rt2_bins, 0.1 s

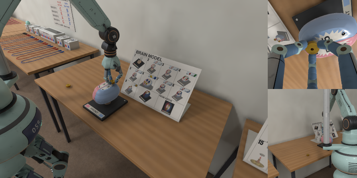R 435 208 160, 1 1 -100, -98 17 -1, 24, tips 0 -20 147, 17 10 146, -18 10 147. Base. Camera 434 -489 598, 14 80 -58, 99 -15 4

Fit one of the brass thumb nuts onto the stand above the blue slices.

0 128 128 128 128 128 87 240 128 131 126 124 126 125 132 126 124 128 128 128
